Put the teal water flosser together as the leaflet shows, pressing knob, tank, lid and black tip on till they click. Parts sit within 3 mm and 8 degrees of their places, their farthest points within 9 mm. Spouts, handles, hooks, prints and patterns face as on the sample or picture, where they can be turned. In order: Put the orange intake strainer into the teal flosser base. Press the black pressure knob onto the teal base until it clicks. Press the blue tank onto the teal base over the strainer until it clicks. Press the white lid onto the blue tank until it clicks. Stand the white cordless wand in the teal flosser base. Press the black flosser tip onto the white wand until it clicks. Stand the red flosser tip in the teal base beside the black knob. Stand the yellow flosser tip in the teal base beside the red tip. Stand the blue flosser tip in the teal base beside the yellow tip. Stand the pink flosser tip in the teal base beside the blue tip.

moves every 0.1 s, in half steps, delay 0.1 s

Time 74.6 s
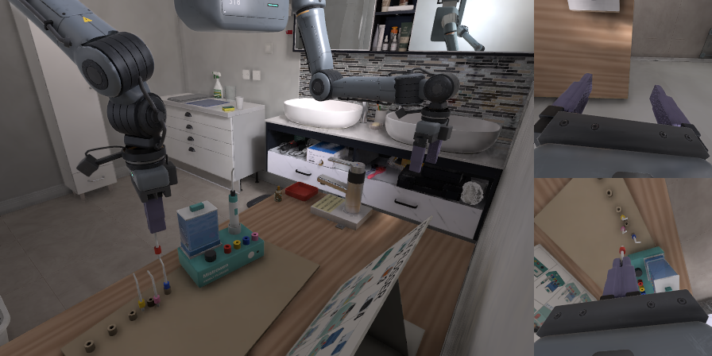C523 R450579373499600500454500589003e394464387 L614577450500600500576500565094e553529516

R528506527500536500500
R528506527500536500500
R528506527502538500500
R528504525500538500500
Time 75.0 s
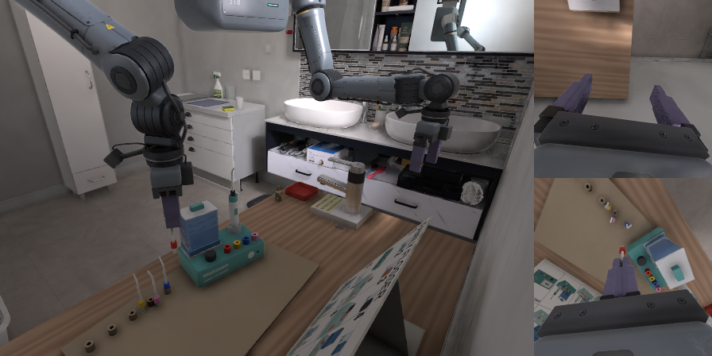C523 R456580379499600500481500598003e398467385 L614577450500600500576500565094e553529516

R528506527500536500500e520508490
R528506527500536500500e522508490
R528506525500536500500e522512492
R528506527500538500500
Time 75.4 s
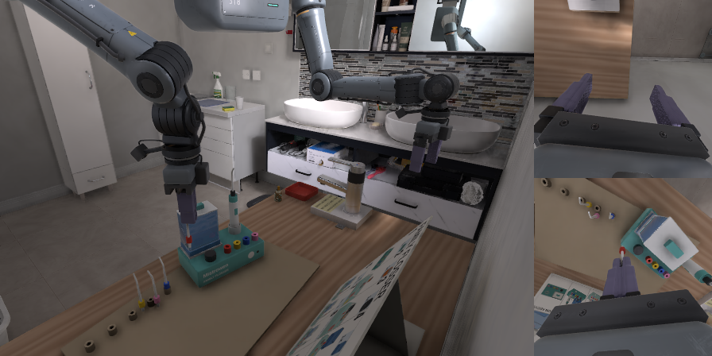C523 R462581384499600500506500600003e402468384 L614577450500600500576500565094e553529516

R528506527500538500500
R528506527500536500500
R528506527500536500500
R528506527500538500500
